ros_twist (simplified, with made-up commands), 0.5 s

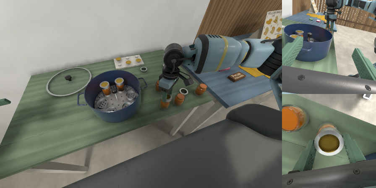R 432 -256 93, -16 -1 -99, -55 83 8, 51. L 462 334 224, 1 -100 -1, -100 -1 -1, 96. Base. Camera 187 -26 500, 58 -21 -78, -34 -94 0

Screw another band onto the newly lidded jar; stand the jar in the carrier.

right_twist: {linear: {x: 0.000, y: 0.000, z: -0.015}, angular: {x: 0.02, y: -0.29, z: 0.00}}
right_gripper: {position: 0.040}
left_twist: {linear: {x: 0.000, y: 0.000, z: 0.000}, angular: {x: 0.00, y: 0.00, z: 0.00}}
left_gripper: {position: 0.096}
cmd_vel: {linear: {x: 0.000, y: 0.000}, angular: {z: 0.000}}
